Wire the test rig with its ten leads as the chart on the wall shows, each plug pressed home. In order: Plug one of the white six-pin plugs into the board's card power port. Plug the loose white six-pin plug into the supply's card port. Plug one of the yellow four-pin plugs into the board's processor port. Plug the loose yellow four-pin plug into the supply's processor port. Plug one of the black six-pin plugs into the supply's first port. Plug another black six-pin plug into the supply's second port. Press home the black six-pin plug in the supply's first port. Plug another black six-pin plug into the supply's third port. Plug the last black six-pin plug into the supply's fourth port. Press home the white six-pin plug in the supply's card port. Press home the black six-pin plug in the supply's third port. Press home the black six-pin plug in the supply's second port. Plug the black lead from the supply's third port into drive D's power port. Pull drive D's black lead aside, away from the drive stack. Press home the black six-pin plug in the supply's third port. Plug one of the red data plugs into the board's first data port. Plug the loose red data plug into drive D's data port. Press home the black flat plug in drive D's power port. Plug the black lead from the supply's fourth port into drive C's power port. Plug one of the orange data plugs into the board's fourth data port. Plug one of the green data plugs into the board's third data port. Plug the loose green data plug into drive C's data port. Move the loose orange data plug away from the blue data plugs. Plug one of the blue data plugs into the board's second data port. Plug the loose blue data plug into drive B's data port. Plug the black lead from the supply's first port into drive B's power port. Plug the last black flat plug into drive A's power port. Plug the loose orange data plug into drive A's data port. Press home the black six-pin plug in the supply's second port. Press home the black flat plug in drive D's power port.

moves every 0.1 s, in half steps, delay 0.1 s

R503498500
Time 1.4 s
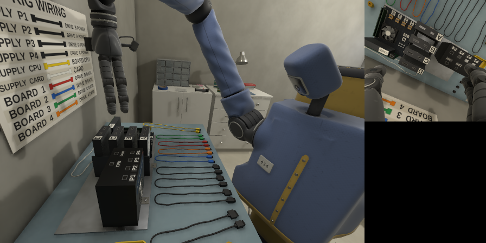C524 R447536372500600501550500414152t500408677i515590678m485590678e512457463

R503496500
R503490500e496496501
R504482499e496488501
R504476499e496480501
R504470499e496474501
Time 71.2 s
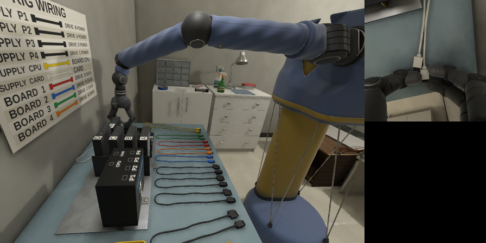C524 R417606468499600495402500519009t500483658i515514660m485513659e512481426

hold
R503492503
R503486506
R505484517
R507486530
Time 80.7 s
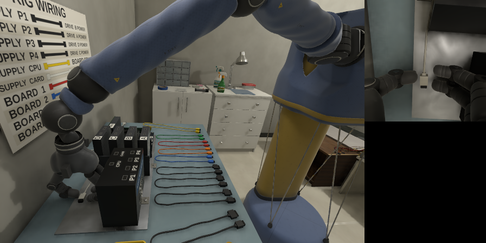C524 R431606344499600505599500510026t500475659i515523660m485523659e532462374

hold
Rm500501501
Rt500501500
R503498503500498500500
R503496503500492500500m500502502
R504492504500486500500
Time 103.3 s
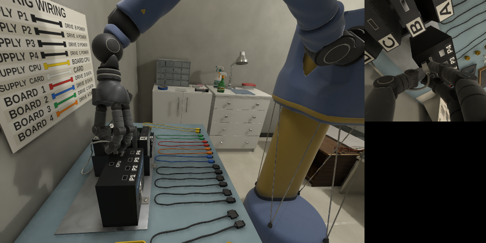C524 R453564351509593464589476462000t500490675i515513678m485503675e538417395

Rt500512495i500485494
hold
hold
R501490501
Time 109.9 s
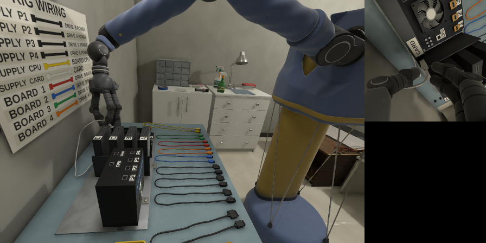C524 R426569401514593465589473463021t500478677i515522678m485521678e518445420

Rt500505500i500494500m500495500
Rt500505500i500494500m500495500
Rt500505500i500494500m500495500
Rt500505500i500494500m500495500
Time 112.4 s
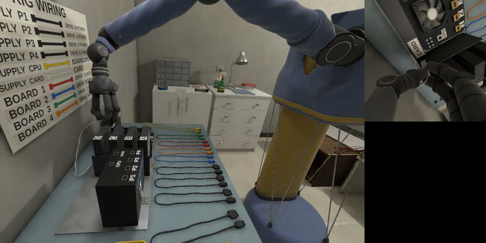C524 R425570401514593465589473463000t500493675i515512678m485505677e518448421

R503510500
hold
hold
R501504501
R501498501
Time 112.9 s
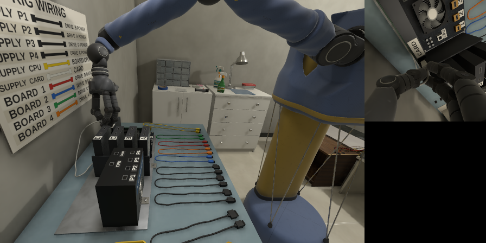C524 R425570401514593465589473463000t500493675i515512679m485505677e518448421

R503494500
R503494500499500501500
R504494501
Rt500504499
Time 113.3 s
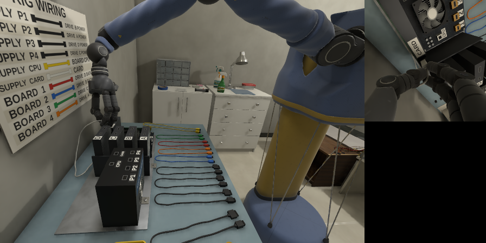C524 R425570401514593465589473463000t500492676i515511679m485505677e518447421

hold
R501496501
hold
Rm500499499
R504496501t500499499i500497498m500503500
Rt500490500i500505499m500511500
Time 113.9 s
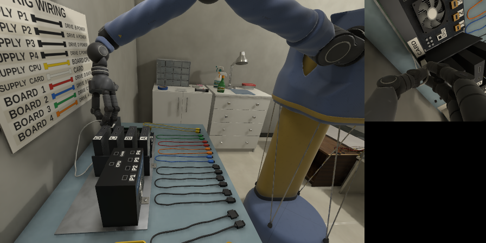C524 R425570401514593465589473463000t500492676i515511679m485505677e518447421

Rt500485501i500511499m500515501
Rt500487501i500511500m500513501
hold
Ri500503500
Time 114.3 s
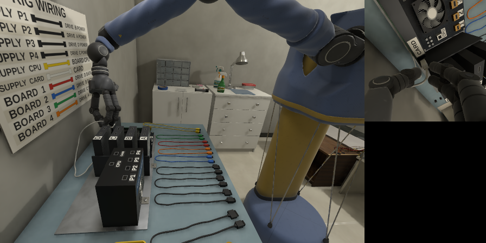C524 R425569401513593465589473463017t500479677i515519678m485519678e518446420

hold
hold
R504490501
R506480503
R507466504
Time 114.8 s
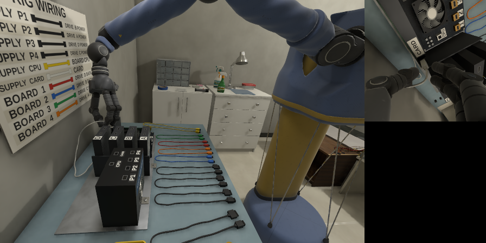C524 R425569401514593465589473463023t500476677i515522678m485522678e518446420

R507452504
R506434506
R504422510
R503412514
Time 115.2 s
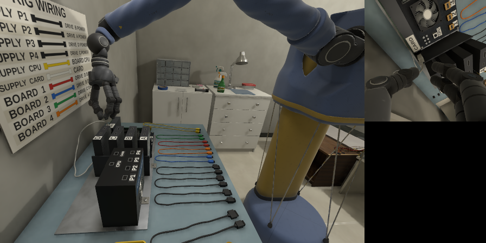C524 R426560402513593464589473463023t500476677i515522678m485522678e520440420

R503408517
R503406517
R503414517
R503446511
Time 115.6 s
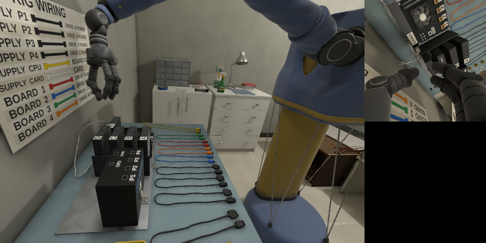C524 R426541404513593465589473463023t500476677i515522678m485522678e523431423

hold
R503500500
hold
hold
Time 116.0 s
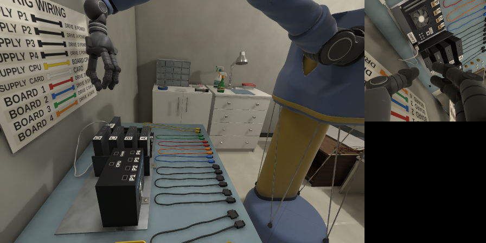C524 R426534406513593465589473463023t500476677i515522678m485522678e524428426

hold
R507494502
R507496502
hold
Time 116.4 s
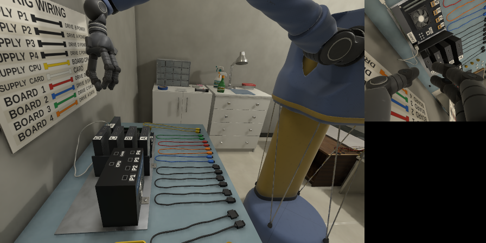C524 R426534406513593465589473463023t500476677i515522678m485522678e524428425

hold
hold
R514516517510494504500e496510487
R522534531520488509500e512492458
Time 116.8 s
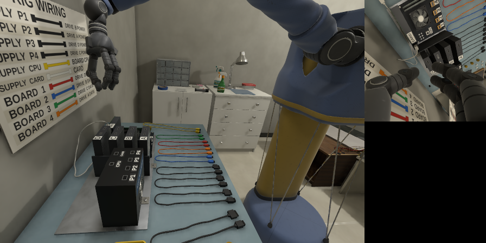C524 R426534406513593465589474464023t500476677i515522678m485522678e524428425

R528540534524486510500e522484442
R528538534525484512500e521486438
R526540536524484513500e523490432
R526542536524486513500e525496431
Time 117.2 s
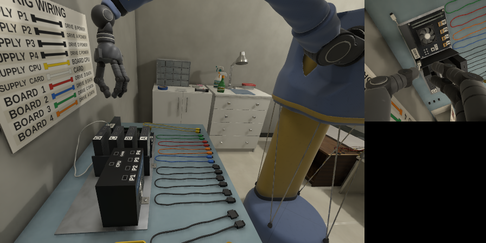C524 R431544413509598482594486470023t500476677i515522678m485522678e530422412

R526540536524486513500e525500434
R525536534524486513500e522508431
R518522524517492509500
hold
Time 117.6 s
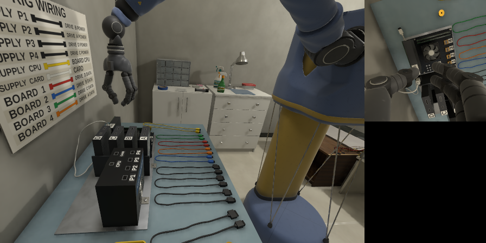C524 R436553420501600498598498479023t500476677i515522678m485522678e536419398

hold
R503498503501500501500
hold
hold
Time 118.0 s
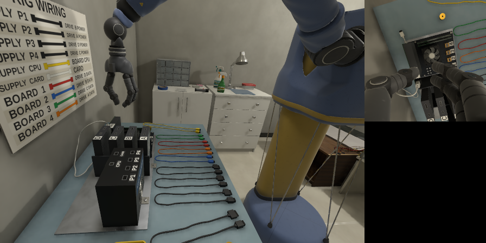C524 R436554421500600500598500479023t500476677i515522678m485522678e537419394

hold
hold
R500496503
R497498503
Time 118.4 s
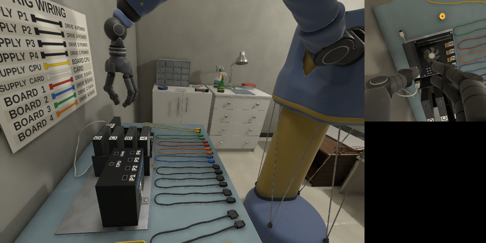C524 R436554421500600500598500479023t500476677i515522678m485522678e538419393

hold
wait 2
Rt500498500i500502500m500502500
R503496503t500485504i500515504m500516504
Rt500465507i500539506m500538506
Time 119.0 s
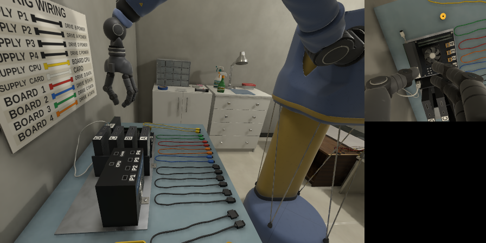C524 R436554421500600500598500479024t500476677i515523678m485522678e537420394

Rt500446502i500551502m500556501
Rt500449495i500547496m500551495
Ri500533494
Rt500485495m500514496
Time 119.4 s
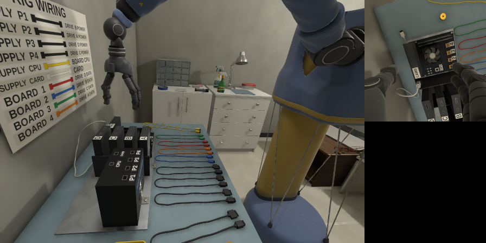C524 R436554421500600500598500479129t500423681i515573682m485576682e537420394

Rt500494498
hold
R501496504500494500500t500507500i500494500m500493500
R501498507500478500500t500513500i500488500m500488500
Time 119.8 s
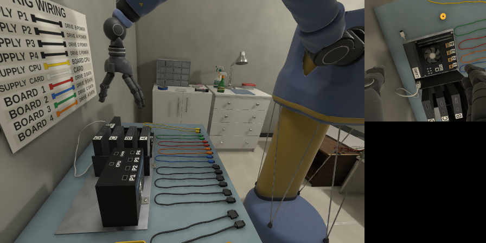C524 R436554421500600500598500479152t500408676i515590678m485590678e537420394

R500500511500468500500t500512500m500489500
R498502513500464500500t500509499i500491499m500490499
R498500513500462500500t500506499i500490499m500490499
R500500514500462500500t500506500i500490500m500489500
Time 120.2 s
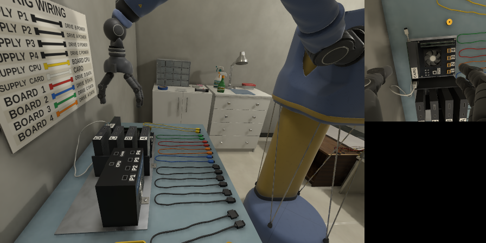C524 R435554423500600501600500500132t500422677i515577679m485576679e536423392

R500500514500464500500t500506500i500489500m500488500
R500500511499464501500t500507500i500488500m500488500
R500500511499462501500t500508500i500489500m500488500
R501500513500462500500t500508500i500489500m500488500
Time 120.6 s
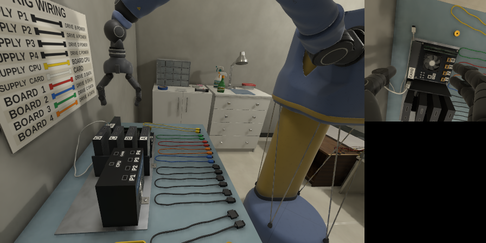C524 R435555425500600501596500528109t500430677i515563678m485561678e535427390

R498500513500464500500t500508500i500488500m500488499
R498502513501464501500t500509500i500488497m500488493
R500502514501464501500t500509500i500488491m500488488
R500500514500462500500t500509500i500487485m500487484
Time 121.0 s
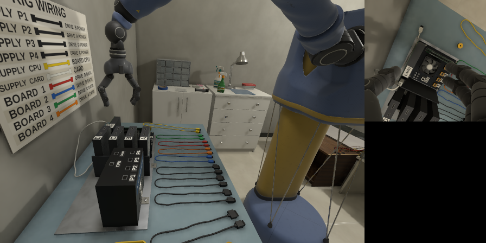C524 R434556427499600501584500554084t500440677i515548677m485546676e534431388

R498498513500462500500t500509499i500488486m500489489
R498500513500464500500t500512491i500490491m500490494
R500500511500464500500t500512487i500490496m500492498
R501502513499462501500t500512485i500494499
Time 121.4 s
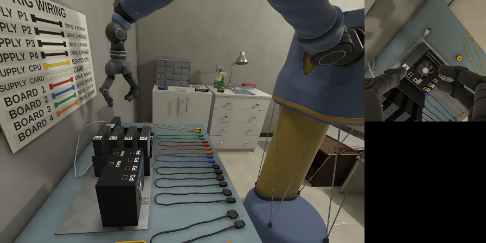C524 R433556429499600502566500575056t500453674i515532661m485530661e533436387

R500502511499462501500t500511490i500495500
R500500514500464500500t500509495
R498500513500464500500t500507499
R498500513500462500500t500505500m500499500
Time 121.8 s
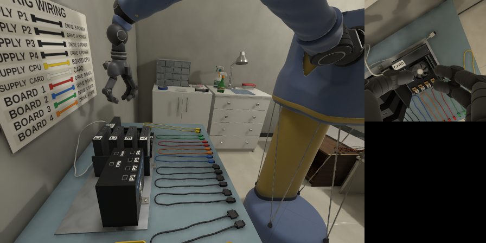C524 R433557432498600501542500591034t500468659i515525660m485525660e532440386

R498502513499462501500t500501501
R500502511499464501500t500502500
R498502513500464500500e487512521
R498502513500464500500e487498530
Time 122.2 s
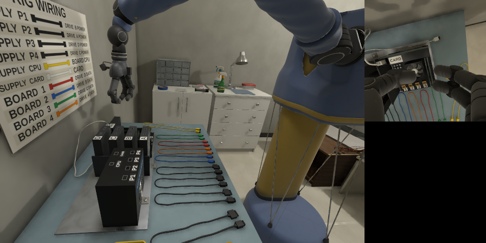C524 R432558433498600500515500599030t500472659i515524660m485525660e530444386

R498502513499464501500e487504527
R498502513499462501500e487518518
R497502511501462501500e486526514
R497502508501464501500e486514520
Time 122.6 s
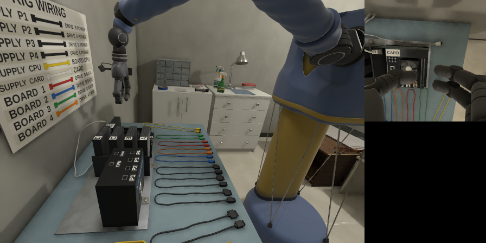C524 R431560436497600499487500599028t500474659i515524660m485524660e529444388

R498504510499464501500e487500530
R498504513499462501500
R497504514500462500500
R497504511500464500500
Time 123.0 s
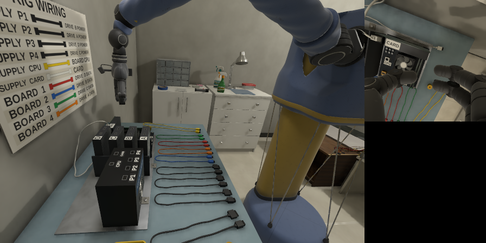C524 R430561438497600499460500591028t500474659i515524660m485524660e528444391

R496504510499464501500e484506532
R496504510499462501500e485502534
R497504511499462501500e483518528
R496506513500464500500e483526525
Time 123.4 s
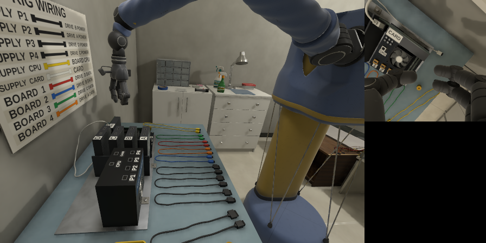C524 R428562439497600497436500576028t500474659i515524660m485524660e526445394

R493508510500464500500e483512537
R493508510499464501500e485506537
R496506510499462501500
R494506508499462501500
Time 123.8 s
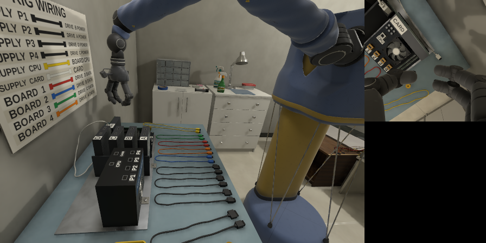C524 R427565441498600497417500556028t500474659i515524660m485524660e524446398

R493510510500464500500e481532529
R493512510500464500500e484514538
R491512508499462501500e484516538
R491512508499462501500
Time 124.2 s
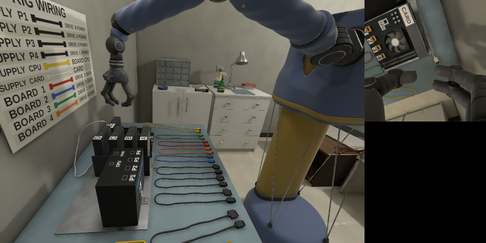C524 R425567443499600496405500530028t500474659i515524660m485524660e522449401

R491516508499464501500
R490518507499464501500
R489524508500464500500
R487532507500462500500
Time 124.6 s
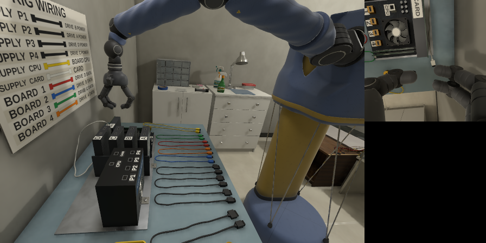C524 R422571444500600495400500502028t500474659i515524660m485524660e520454405

R487544504499466501500
R484562501499478501500
R483576497499488501500
R483582494
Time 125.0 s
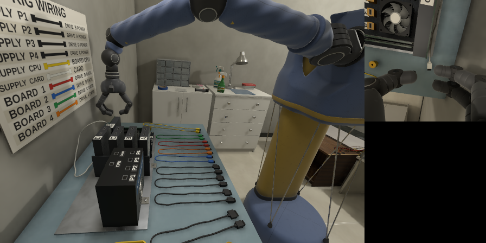C524 R419582445502600495402500479028t500474659i515524660m485524660e517463410

R487570493
R494534497
R501504499
hold
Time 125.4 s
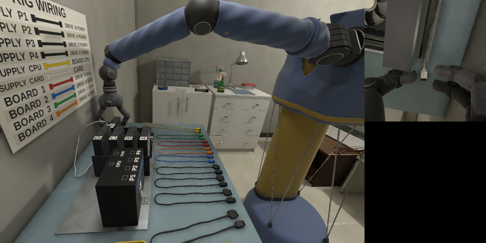C524 R415597443502600495403500477028t500474659i515524660m485524660e514471416

hold
hold
hold
hold
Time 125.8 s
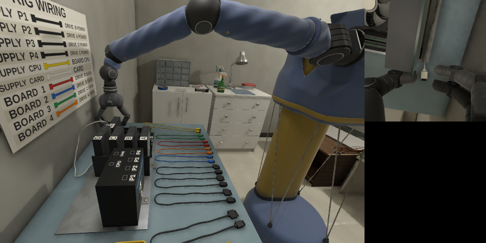C524 R415596443501600495403500477028t500474659i515524660m485524660e514470416

R503498500
hold
hold
R503520506500498500500t500501500i500499500
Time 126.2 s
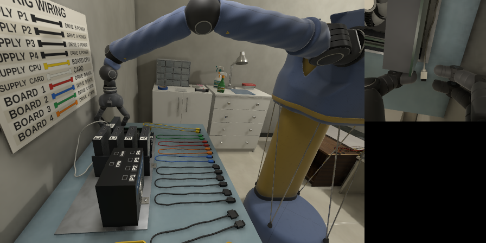C524 R415596443501600495403500477028t500474659i515524660m485524660e514470415

R506542509500496500500t500502499i500498499m500499500
R506540509t500500499i500499500m500500501
R503524503500498500500t500501500m500499500
R503514500
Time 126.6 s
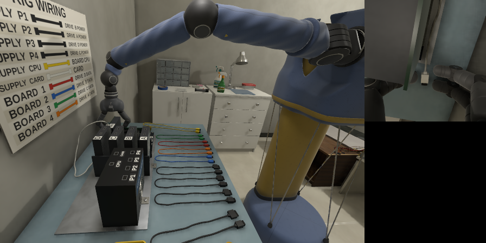C524 R415603444502600495403500475026t500475658i515523660m485524660e514474418

R506510500t500500501
R504504501
hold
hold
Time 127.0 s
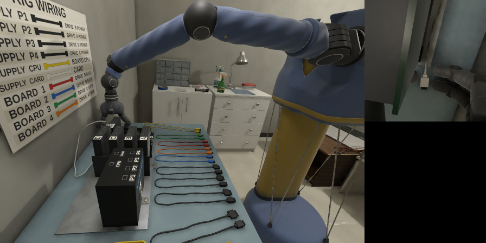C524 R415606444502600495403500474026t500475659i515523660m485523659e513475419

Rt500505500i500495500m500496501
hold
Ri500495500m500496501
Rt500503500i500495500m500496501
Rt500503500i500495500m500496501
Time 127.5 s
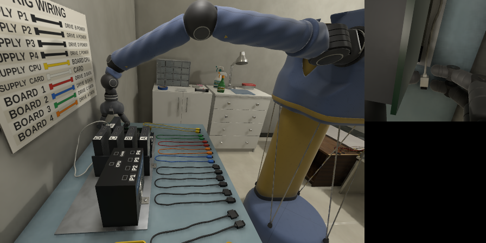C524 R415606444501600495403500474017t500480659i515519660m485520659e513475419

Rt500503500i500495500m500496501
Rt500504500i500495500m500495501
Rt500499499i500499499m500500501
Rt500505497i500494497m500496498
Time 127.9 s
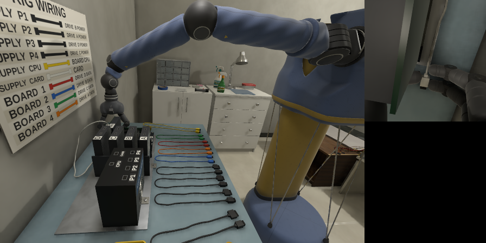C524 R415606444501600495403500474010t500483659i515515661m485516660e513475419

Rt500510494i500490495m500492496
Rt500513493i500487494m500489495
Ri500488494
hold
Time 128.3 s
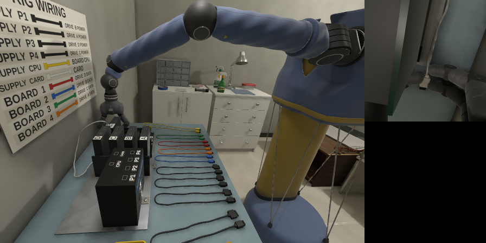C524 R415606444501600495403500475006t500486657i515514661m485515659e513475419

Ri500488493m500489495
hold
Rt500510495
hold
R507496502
R507492502
R507482502
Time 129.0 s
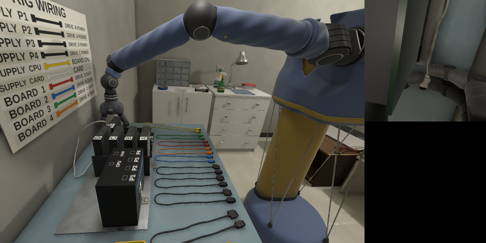C524 R415606444501600495403500475005t500487657i515514661m485515660e513475419

R509472497
R509462494
R507460490e498492510
R504470493
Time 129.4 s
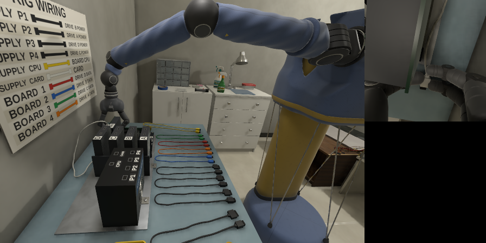C524 R416601443501600495403500475004t500487657i515510659m485515660e514472416

R503486497
hold
hold
hold
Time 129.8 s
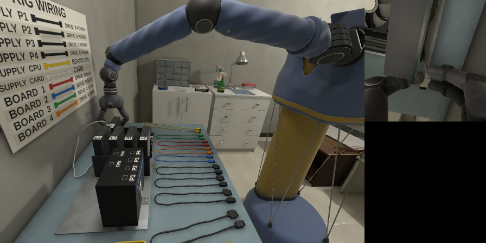C524 R416598442502600495403500475004t500487657i515510659m485515660e515470415

hold
hold
R504494501
hold
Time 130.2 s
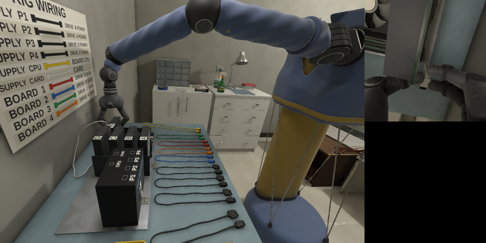C524 R416598442502600495403500475004t500487657i515511659m485515660e515470415

R503494500
hold
hold
R503474503500516500500
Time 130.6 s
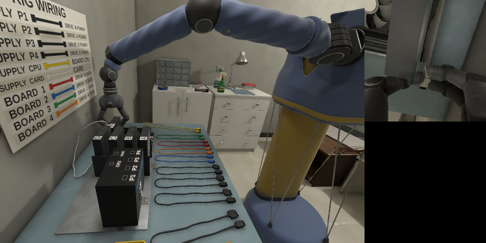C524 R416597442502600495403500475004t500487657i515511659m485515660e515469415

R503452506497530500500
R503442506497536500500
R501446507497538500500
R500446506497536500500
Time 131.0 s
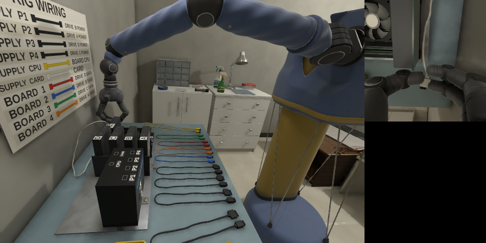C524 R416588443500600494400500496004t500487657i515511659m485515660e515465413

R501446507497536500500
R501444504497536500500
R503444500496536501500
R503442494496536501500e506470509
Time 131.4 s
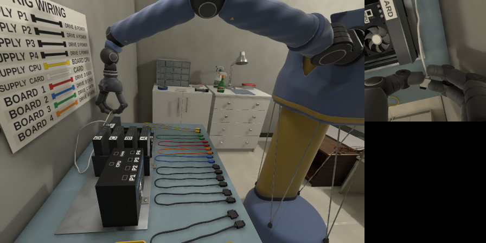C524 R415577443497600492403499523004t500487657i515511659m485515660e517458412

R506442489496536501500
R507438479494536503500
R507438470493536504500
R509436455493534507500
